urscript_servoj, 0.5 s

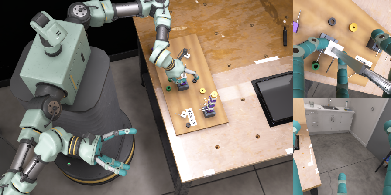R joints 32 94 17 141 -139 76 -31, 420 -372 562, 100 3 -7, 0 -94 -35, 142, tips 0 -82 147, 71 41 147, -71 41 147. L joints 74 36 -81 120 90 -122 -60, 529 169 132, 49 13 -86, 87 -3 49, 54, tips 0 62 147, 29 -18 147, -8 -4 147. Torso joints 432. Camera 583 -677 1749, -12 40 -91, 97 23 -2
servoj([0.5642, 1.6483, 0.3030, 2.4678, -2.4237, 1.3286, -0.5491]) # right
rq_move(0) # right
set_thumb([0.000, -0.082, 0.147]) # right
set_index([0.071, 0.041, 0.147]) # right
set_middle([-0.071, 0.041, 0.147]) # right
servoj([1.2933, 0.6341, -1.4185, 2.0861, 1.5654, -2.1224, -1.0508]) # left
rq_move(158) # left
set_thumb([0.000, 0.062, 0.147]) # left
set_index([0.029, -0.018, 0.147]) # left
set_middle([-0.008, -0.004, 0.147]) # left
set_torso([0.432])

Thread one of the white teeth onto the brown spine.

servoj([1.2192, 0.6316, -1.4247, 2.0652, 1.4576, -2.0733, -1.0892]) # left
rq_move(185) # left
set_thumb([0.000, 0.062, 0.146]) # left
set_index([0.020, -0.014, 0.144]) # left
set_middle([0.001, -0.006, 0.144]) # left
